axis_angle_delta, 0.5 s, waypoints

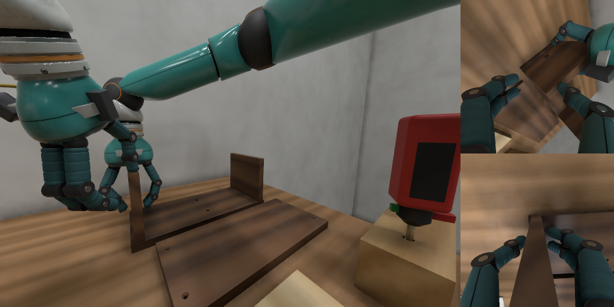R 572 -60 48, -2 -1 -100, -1 -100 1, 31, tips 0 -24 146, 12 24 147, -12 23 147. L 458 -38 132, 37 -26 -89, 73 -52 45, 58, tips 0 39 145, 12 -36 147, -12 -36 147. Base. Camera 173 -52 207, 82 -56 -14, -57 -83 0

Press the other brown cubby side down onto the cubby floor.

right position: 0.2 0.0 7.3; rotation: -0.05 -0.85 0.53 0.7; gripper: 3.0; thumb: 0.0 0.0 0.0; index: 0.0 0.0 0.0; middle: 0.0 0.0 0.0
left position: 0.2 -0.2 3.0; rotation: 0.56 0.83 -0.01 2.3; gripper: 4.7; thumb: 0.0 -0.9 0.0; index: 0.0 0.0 0.0; middle: 0.0 0.0 0.0
base: 0.0 0.0 0.0
